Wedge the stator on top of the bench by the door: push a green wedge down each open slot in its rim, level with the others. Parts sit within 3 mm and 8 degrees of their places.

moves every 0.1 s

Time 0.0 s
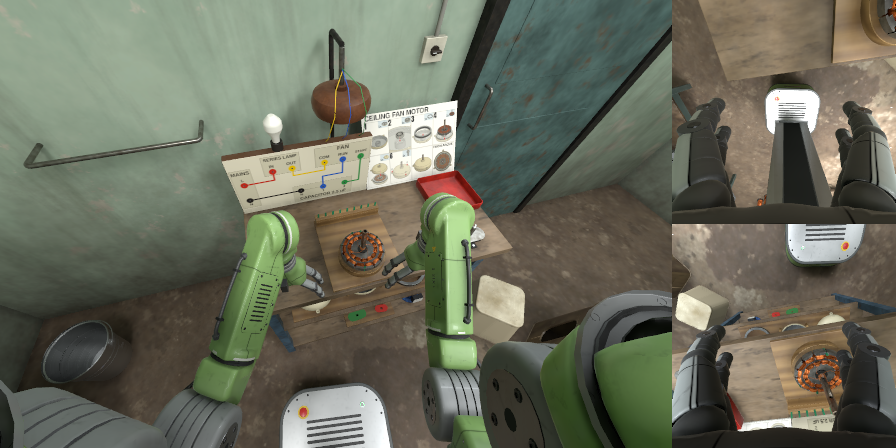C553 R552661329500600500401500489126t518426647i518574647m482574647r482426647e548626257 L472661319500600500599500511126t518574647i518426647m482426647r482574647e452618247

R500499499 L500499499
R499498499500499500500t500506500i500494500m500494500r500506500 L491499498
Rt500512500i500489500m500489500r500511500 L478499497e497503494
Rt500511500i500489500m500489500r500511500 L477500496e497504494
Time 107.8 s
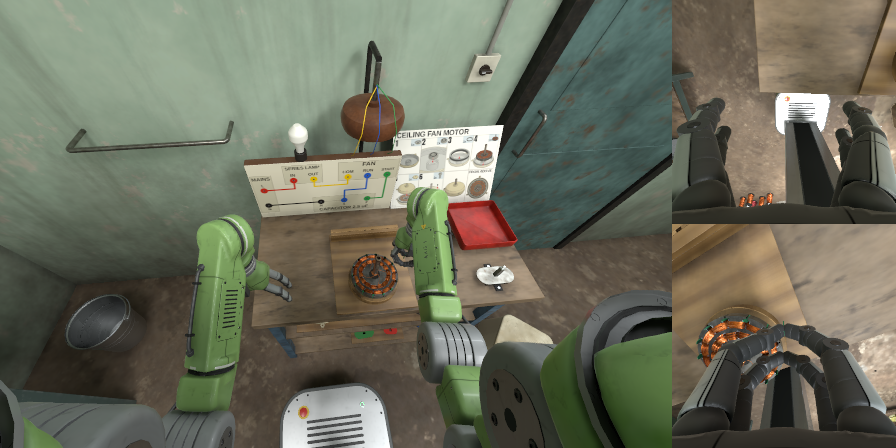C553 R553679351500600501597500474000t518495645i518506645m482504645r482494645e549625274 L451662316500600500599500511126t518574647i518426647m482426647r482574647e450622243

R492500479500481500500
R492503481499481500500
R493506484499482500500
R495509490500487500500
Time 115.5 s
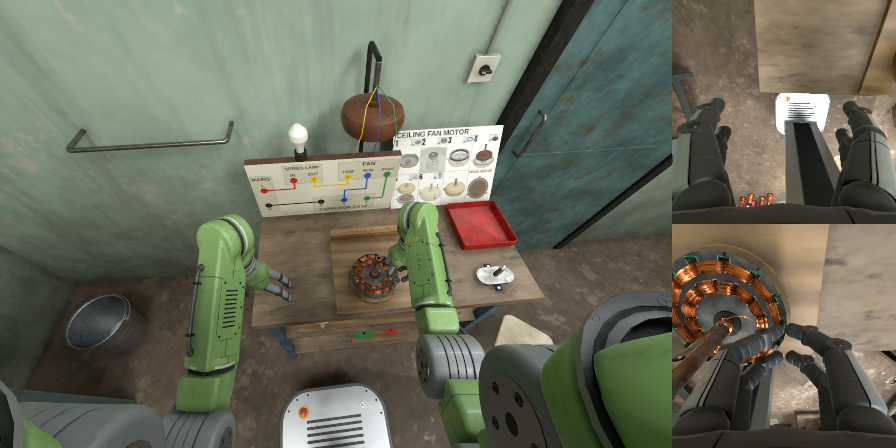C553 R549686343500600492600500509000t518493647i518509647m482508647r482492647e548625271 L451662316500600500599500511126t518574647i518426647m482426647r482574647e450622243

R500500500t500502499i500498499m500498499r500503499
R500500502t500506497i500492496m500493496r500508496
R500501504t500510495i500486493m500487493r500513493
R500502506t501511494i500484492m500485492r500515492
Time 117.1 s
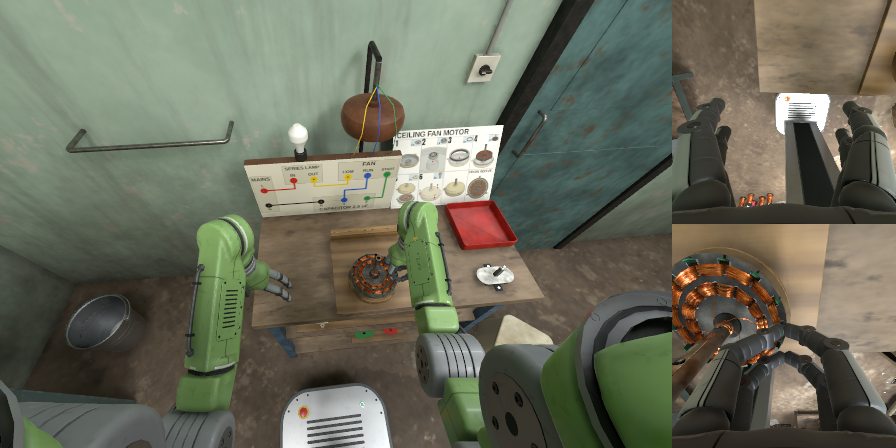C553 R549686343500600492600500509000t519494646i518506646m482506646r482495646e548626271 L451662316500600500599500511126t518574647i518426647m482426647r482574647e450622243

R500500497
R501500496
hold
hold
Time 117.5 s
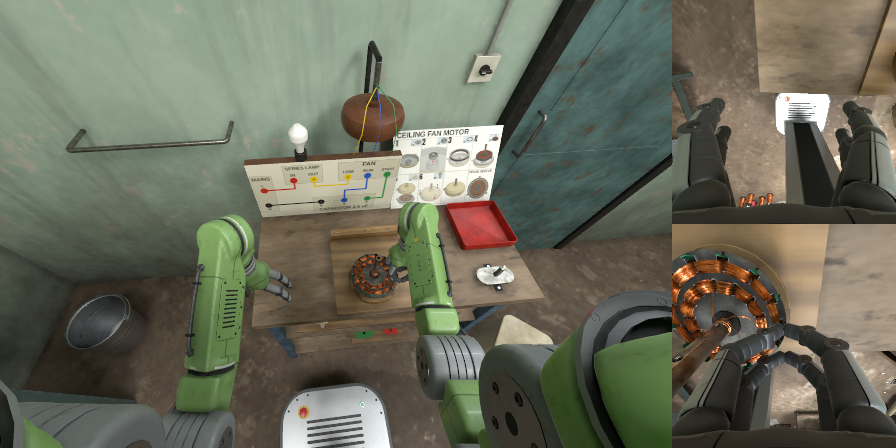C553 R549686342500600492600500509000t519494646i518506646m482506646r482495646e548626270 L451662316500600500599500511126t518574647i518426647m482426647r482574647e450622243

hold
R500499499t500506498i500493497m500492497r500508497
R500498499t500499500i500499500m500499500r500501500
Ri500501500m500501500r500499500
R500496499t500498500i500501500m500501500r500499500
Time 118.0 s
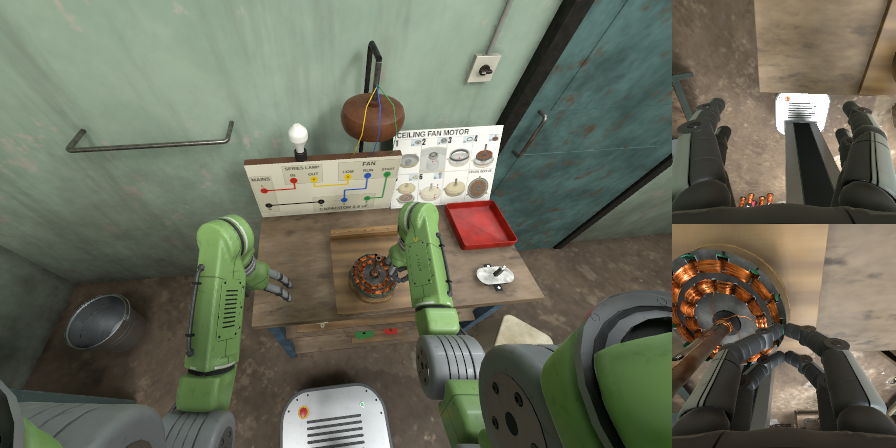C553 R549686342500600492600500509000t519492647i518507646m482507646r482494646e548625270 L451662316500600500599500511126t518574647i518426647m482426647r482574647e450622243

R500491499t500498499i500502499m500502499r500498499
R500487499t500498499i500503499m500503499r500498499
R500491499t500495500i500505500m500505500r500495500
Ri500505501r500494501
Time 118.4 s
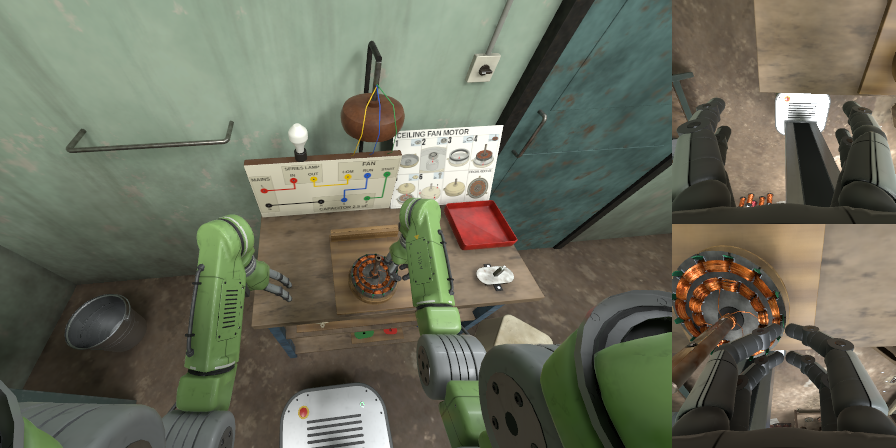C553 R549682342500600492600500509005t519489646i518510646m482510645r482491646e548624270 L451662316500600500599500511126t518574647i518426647m482426647r482574647e450622243

R500499499m500504501
hold
Rt500503500i500498500m500499501r500502500
Rt500505500i500495500m500496500r500505500
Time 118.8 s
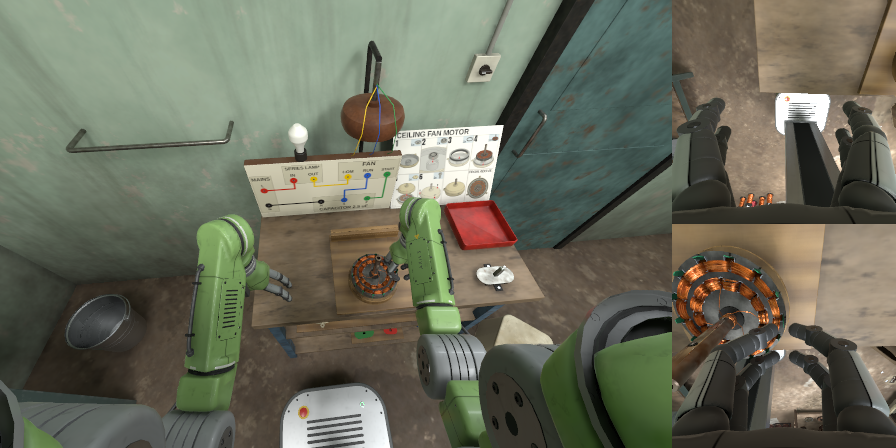C553 R549682342500600492600500509010t519487647i518513647m482513646r482487647e548624270 L451662316500600500599500511126t518574647i518426647m482426647r482574647e450622243

Rt500505500m500495500
Rt500505500i500495500m500495500r500505500
Rt500505500i500495500m500495500r500505500
Ri500495500m500495500
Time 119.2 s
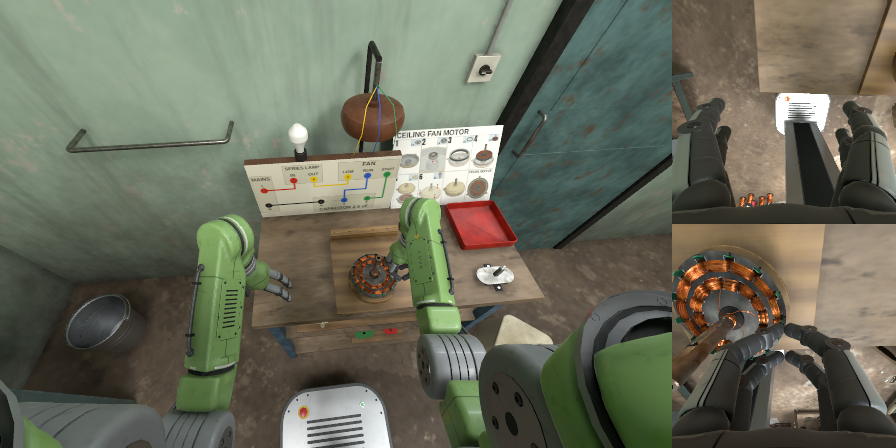C553 R549682342500600492600500509000t519493647i518508647m482509647r482492647e548624270 L451662316500600500599500511126t518574647i518426647m482426647r482574647e450622243

R500500499t500507497i500490496m500490496r500510496
R500502500t500511495i500485493m500485493r500515493
R500504501t500505498i500493497m500494497r500506497
R500503501
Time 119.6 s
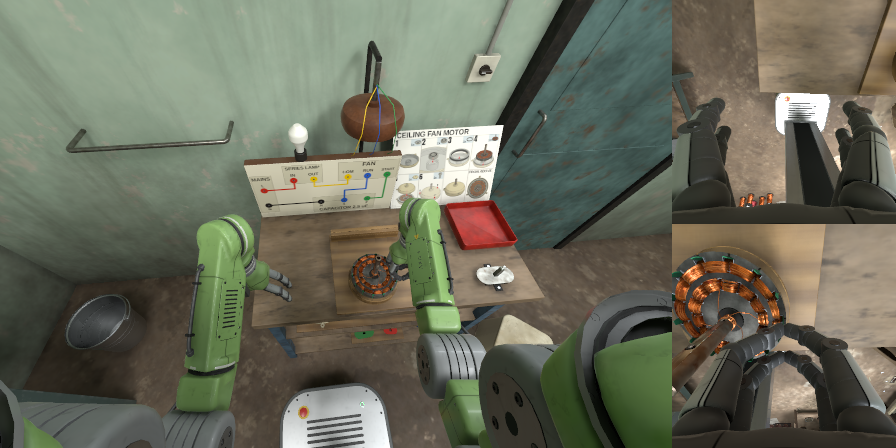C553 R549683343500600492600500509000t519495647i518506647m482506647r482495646e548624271 L451662316500600500599500511126t518574647i518426647m482426647r482574647e450622243

Ri500494498m500495498r500505498
Rt500505498i500492497m500491496r500509496
hold
R500501499
R500504498
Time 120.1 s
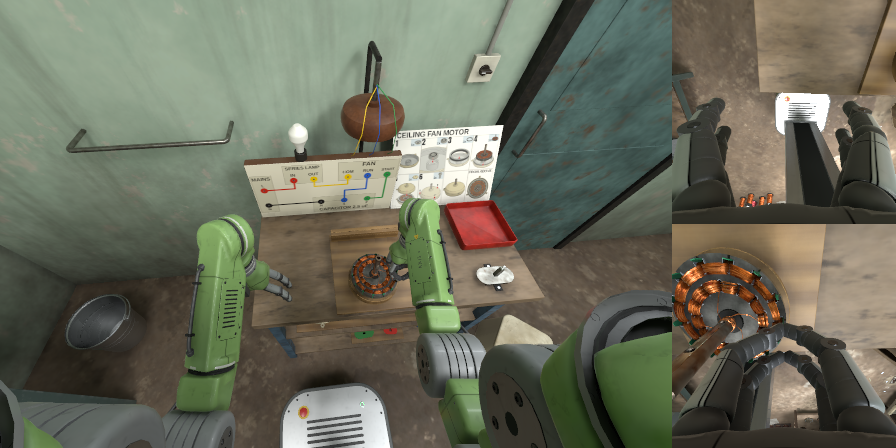C553 R549683343500600492600500509000t519496646i518504646m482506647r482494647e548624271 L451662316500600500599500511126t518574647i518426647m482426647r482574647e450622243

R500507498
R500510497
R500511497
R500509497
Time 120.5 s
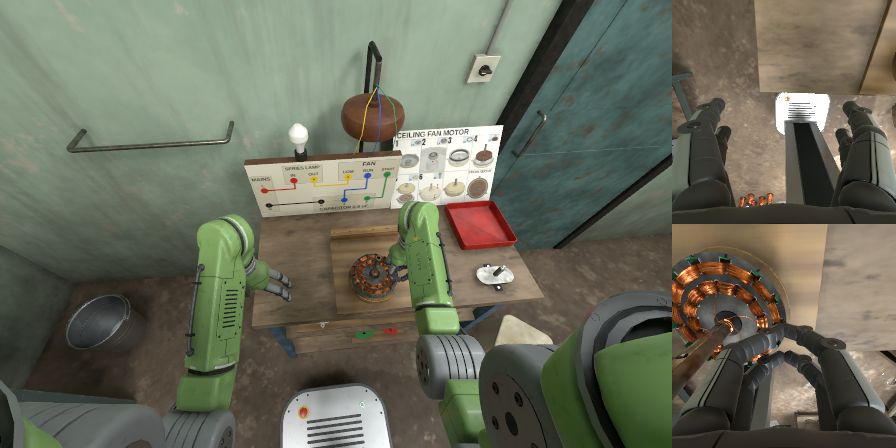C553 R549685343501600493600500509000t519497646i518504646m482506647r482494647e548626271 L451662317500600500599500511126t518574647i518426647m482426647r482574647e450622243

hold
hold
R500509498
R500513498
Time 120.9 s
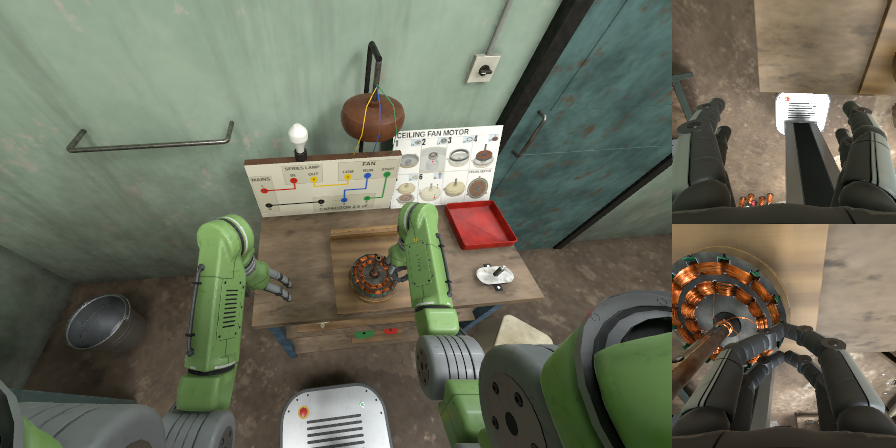C553 R549687343500600493600500509000t519497646i518504646m482506647r482494647e548626271 L451662317500600500599500511126t518574647i518426647m482426647r482574647e450622243

R500515497
R500514496
R501513496498500500500
R501512496
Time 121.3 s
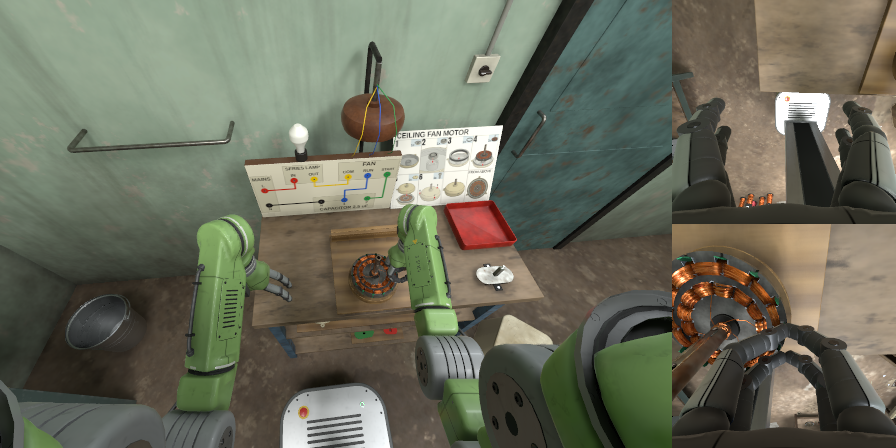C553 R549688344500600493600500509000t519500644i518506647m482507647r482496645e548627272 L451662317500600500599500511126t518574647i518426647m482426647r482574647e450622244

hold
hold
hold
Re500510500
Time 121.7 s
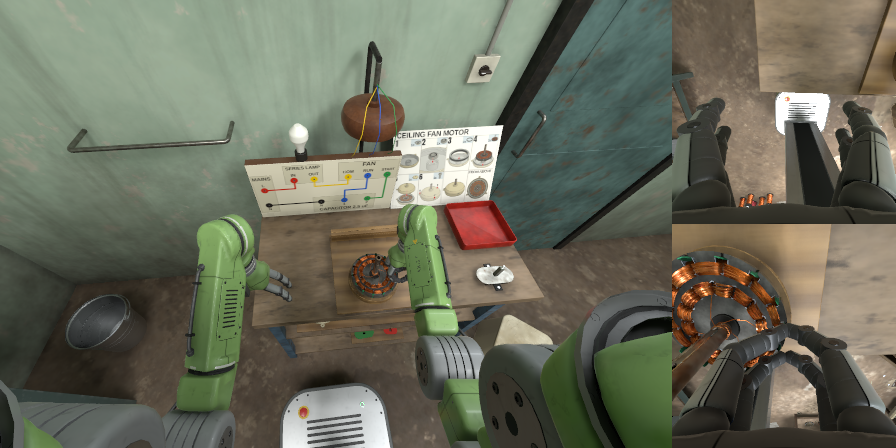C553 R549688344500600494600500509000t519500644i518506647m482507647r482496645e548627271 L451662317500600500599500511126t518574647i518426647m482426647r482574647e450622244

Le500497499
hold
hold
hold
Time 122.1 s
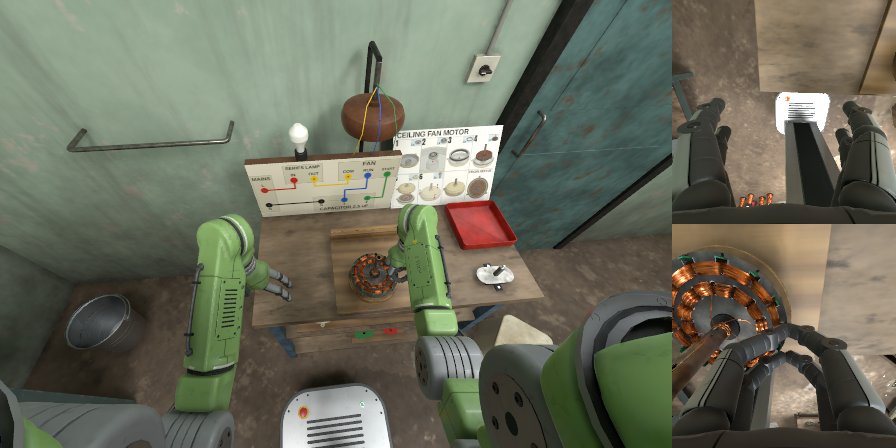C553 R549688344500600494600500509000t519500644i518506647m482507647r482496645e548628271 L451661317500600500599500511126t518574647i518426647m482426647r482574647e450621244

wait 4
R501505498i500491495
R501497499t500493502i500499498m500498498r500499500
R501488500499500500500t500482503i500511500m500511500r500487501
R501477499501500500500t500477502i500518499m500518500r500480500
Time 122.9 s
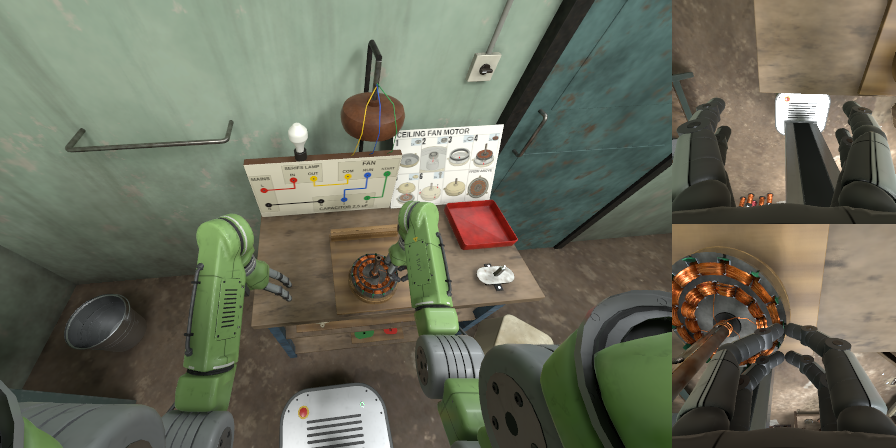C554 R549685343500600492600500509007t519488646i518511647m482511646r482490646e548626270 L451661316500600500599500511126t518574647i518426647m482426647r482574647e450621242

R502465494502500500500t500481501m500518501r500481501
R502457490502500500500r500488500
R503454487502500500500i500505500m500505500
R504455487502500500500
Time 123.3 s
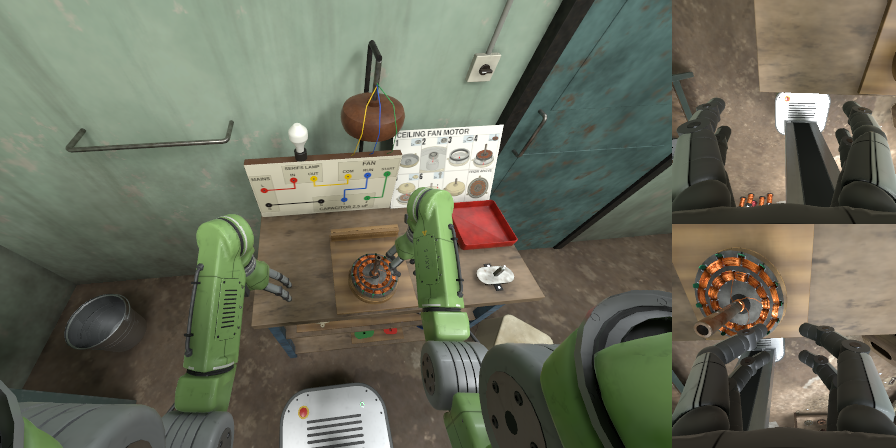C553 R550670340500600496600500509035t519474647i518525646m482526647r482475646e548621267 L451661316500600500599500511126t518574647i518426647m482426647r482574647e450621243

R504458488502500501500
R504462491502500501500
R502469494502500500500
R501477496
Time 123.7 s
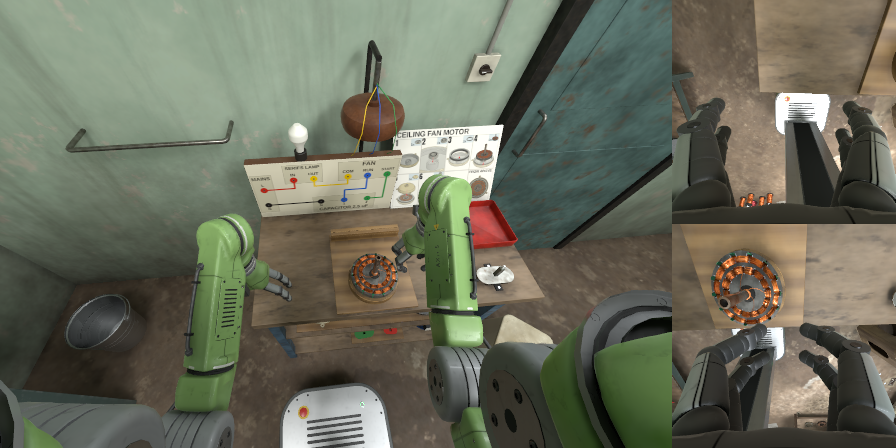C553 R551656337499600499600501509036t519474647i518525646m482526647r482474646e548614263 L451661317500600500599500511126t518574647i518426647m482426647r482574647e450621243

R500498500500500500500
hold
hold
hold
R500500498
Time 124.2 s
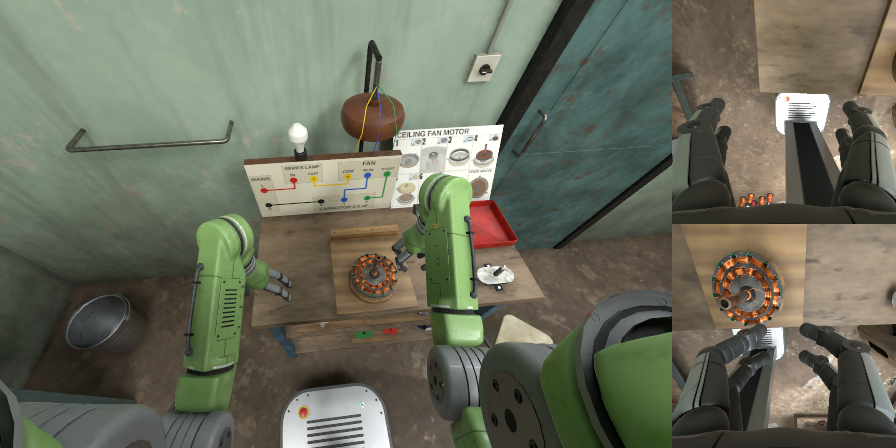C553 R551656337499600499600501509036t519474647i518525646m482526647r482474646e548614263 L451661316500600500599500511126t518574647i518426647m482426647r482574647e450621243

hold
hold
hold
hold
